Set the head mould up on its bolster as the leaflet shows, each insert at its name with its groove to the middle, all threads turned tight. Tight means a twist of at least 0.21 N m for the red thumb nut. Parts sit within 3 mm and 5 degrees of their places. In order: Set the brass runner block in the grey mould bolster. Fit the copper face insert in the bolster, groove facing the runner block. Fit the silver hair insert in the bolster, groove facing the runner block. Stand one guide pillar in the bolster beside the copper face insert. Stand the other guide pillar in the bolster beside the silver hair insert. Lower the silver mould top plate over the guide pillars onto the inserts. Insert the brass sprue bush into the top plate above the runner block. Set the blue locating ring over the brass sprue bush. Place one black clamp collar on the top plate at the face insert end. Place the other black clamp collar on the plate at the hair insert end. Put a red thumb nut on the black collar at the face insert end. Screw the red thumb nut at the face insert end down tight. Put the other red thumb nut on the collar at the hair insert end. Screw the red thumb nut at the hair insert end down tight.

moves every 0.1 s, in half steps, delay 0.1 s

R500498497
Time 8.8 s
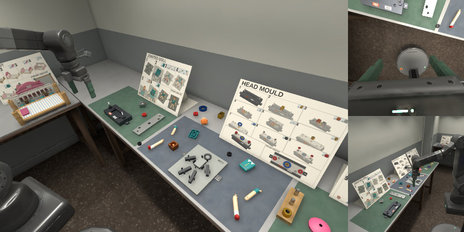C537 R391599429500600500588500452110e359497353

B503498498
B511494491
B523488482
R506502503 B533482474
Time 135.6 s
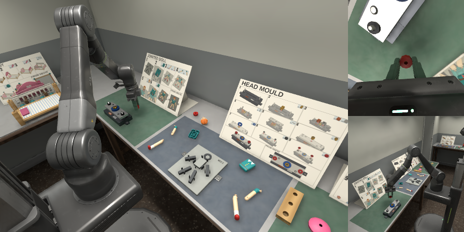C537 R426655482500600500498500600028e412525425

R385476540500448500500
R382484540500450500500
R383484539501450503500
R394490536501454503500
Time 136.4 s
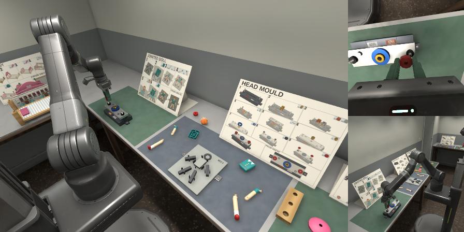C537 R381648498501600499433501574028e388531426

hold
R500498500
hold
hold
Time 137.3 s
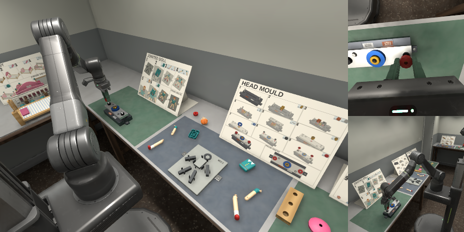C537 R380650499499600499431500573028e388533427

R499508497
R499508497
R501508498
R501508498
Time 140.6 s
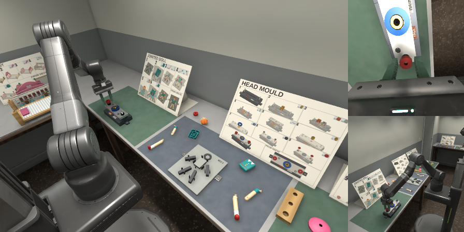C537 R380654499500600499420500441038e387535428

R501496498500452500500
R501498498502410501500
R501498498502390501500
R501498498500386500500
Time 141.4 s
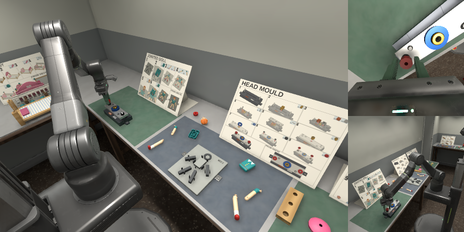C537 R380654499500600500529500404038e387535428

R501498498500388500500
R501498498500388500500
R501498498500386500500
R501498498500386500500
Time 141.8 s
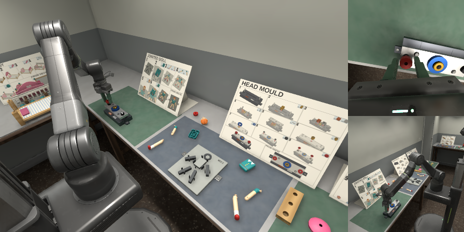C537 R380654499500600500592500460038e387535428

R501500498500386500500
R501500498500386500500
R501498498500388500500
R499498497500388500500
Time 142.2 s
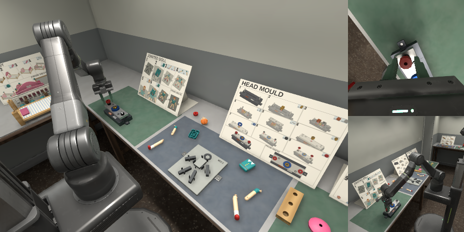C537 R380654499500600500589500545038e387535428

R499498497500386500500
R501498498500386500500
R501498498500388500500
R502498496500388500500
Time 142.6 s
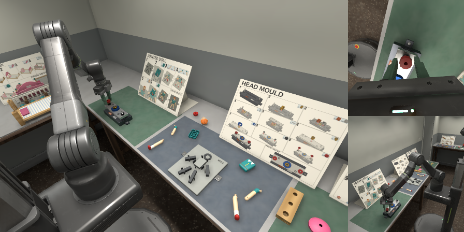C537 R380654499500600500523500597038e387535428

R502498496500386500500
R501498498502386501500
R498498499502388501500
R499498497500388500500
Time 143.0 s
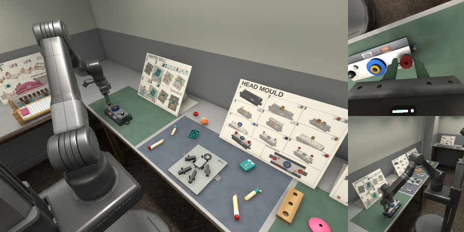C537 R380654499500600500441500580038e387535428

R501498498500386500500
R501500498500394500462
R501500498500436500500
R501498498500478500500
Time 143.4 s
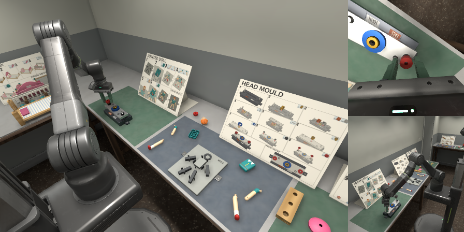C537 R380654499500600500400500509038e387535428

hold
hold
R501498498
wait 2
R501498498500548500500
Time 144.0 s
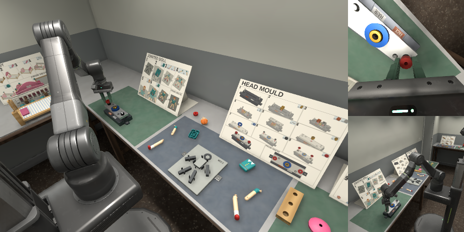C537 R380654499500600500400500499028e387535428

R501498498500596500500
R501498498500612500500
R501498498500614500500
R501498498500614500500
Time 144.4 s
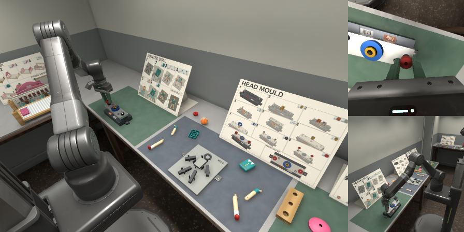C537 R380654499500600500416500554028e387535428

R501498498500612500500
R501498498500612500500
R501498498500614500500
R501498498500614500500
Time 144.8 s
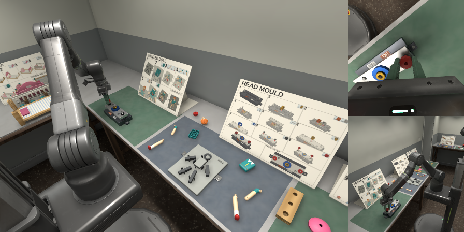C537 R380654499500600500487500599028e387535428

R501498498500614500500
R501498498500614500500
R501498498500614500500
R501498498500612500500
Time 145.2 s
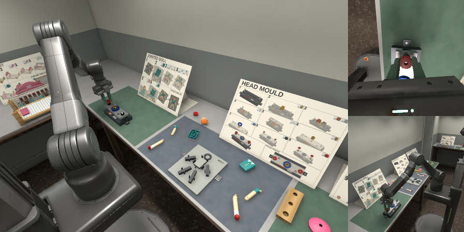C537 R380654499500600500568500574028e387535428

R501498498500612500500
R501498498500614500500
R501498498500614500500
R501498498500614500500
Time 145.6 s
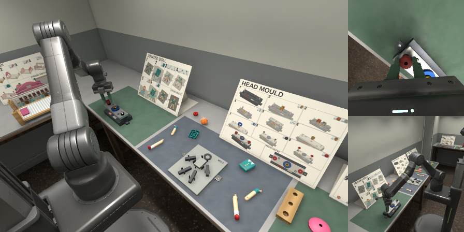C537 R380654499500600500600500496028e387535428

R501498498500608500500
R501498498500580500500
R501498498500552500500
R501498498500540500500
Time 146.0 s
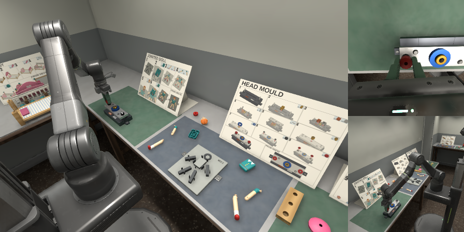C537 R380654499500600500566500425028e387535428

R501498498500538500500
R501498498500538500500
R501498498500542500500
R501498498500568500500
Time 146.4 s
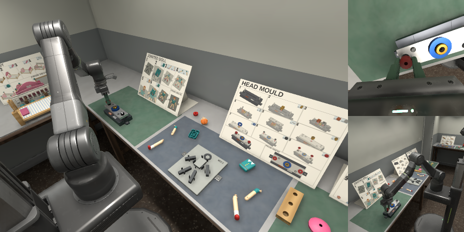C537 R380654499500600500545500411028e387535428

R501498498500598500500
R501498498500612500500
R501498498500614500500
R501498498500612500500
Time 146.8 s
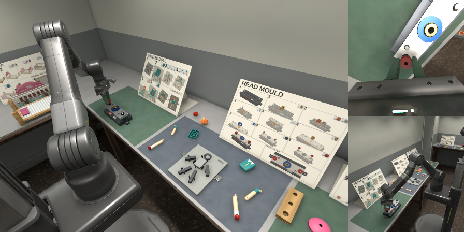C537 R380654499500600500479500402028e387535428

R501498498500604500511
R501498498500566500500
hold
hold
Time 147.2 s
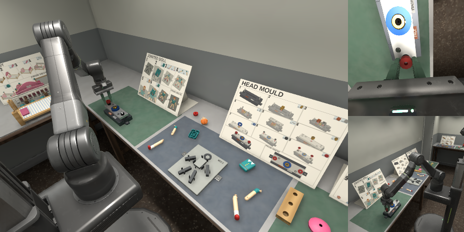C537 R380654499500600500420500440033e387535428

R501498498500492500500
R501498498500452500500
R501500498500408500500
R499500497500390500500
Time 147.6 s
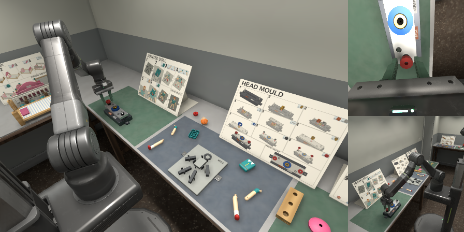C537 R380654499500600500437500422039e387535429

R499498497500388500500
R501498498502386501500
R501498498500386500500
R501498498500388500500
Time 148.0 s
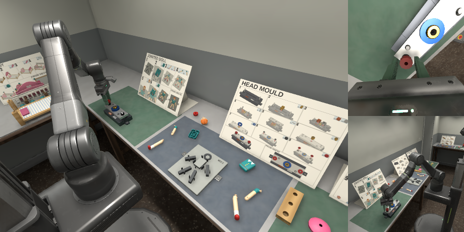C537 R380654499500600500508500400039e387535428

R499498497500388500500
R501498498500386500500
R501498498500386500500
R501498498500388500500
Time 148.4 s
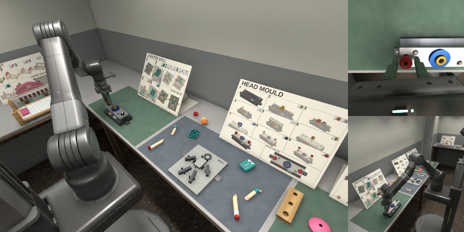C537 R380654499500600500581500442039e387535428

R501498498500388500500
R501498498500386500500
R501498498500386500500
R499498497500388500500
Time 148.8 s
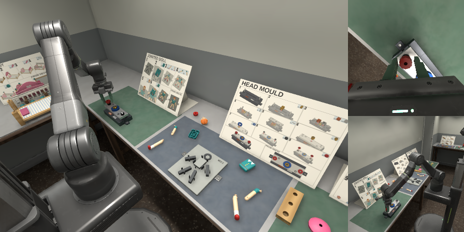C537 R380654499500600500597500525039e387535428

R499498497500388500500
R501498498500386500500
R501498498500386500500
R501500498500386500500
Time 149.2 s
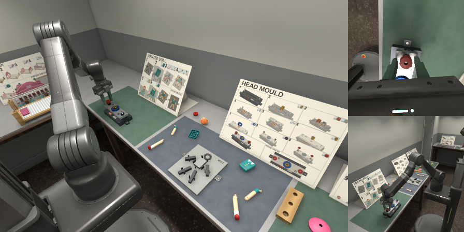C537 R380654499500600500544500590039e387535428

R499498497500386500500
R501498498500388500500
R501498498502388501500
R501498498502386501500
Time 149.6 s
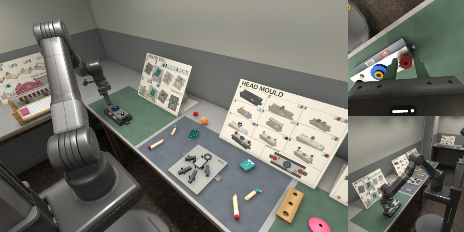C537 R380654499500600499459501591039e387535428

R501498498500386500500
R501498498500388500500
R499498497500396500462
R499498497500434500500
